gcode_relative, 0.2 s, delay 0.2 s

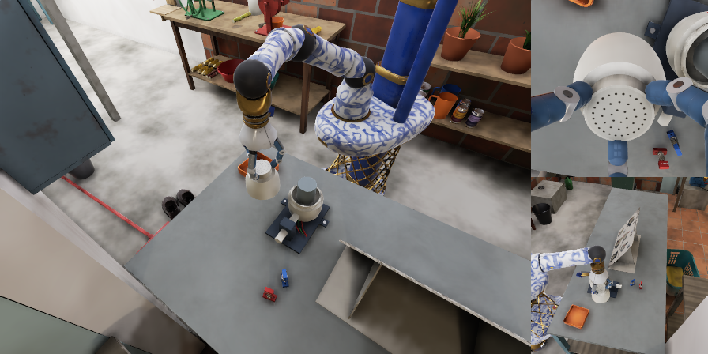R 597 205 196, -1 0 -100, -19 98 1, 51, tips 0 -32 146, 28 15 145, -32 17 146. Camera 809 649 716, -29 -58 -76, -86 50 -5

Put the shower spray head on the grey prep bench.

G91 G1 X4.4 Y-4.3 Z-28.0 A0.1 B0.0 C-7.8 S36.4
M100 (middle) -0.3 0.9 0.0
